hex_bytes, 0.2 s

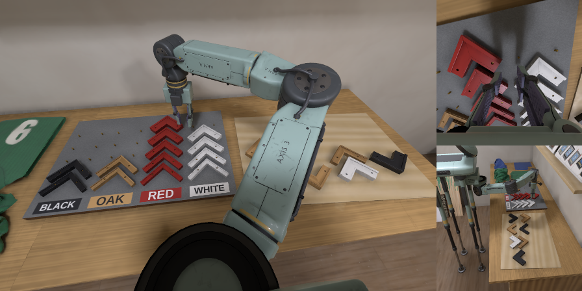R -129 440 497, -1 100 1, 100 1 -7, 29. Base. Head -8 50. Camera 526, 0 77 64, 100 0 0

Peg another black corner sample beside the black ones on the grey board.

782ABC7FE8187EB47FC13800800800800800
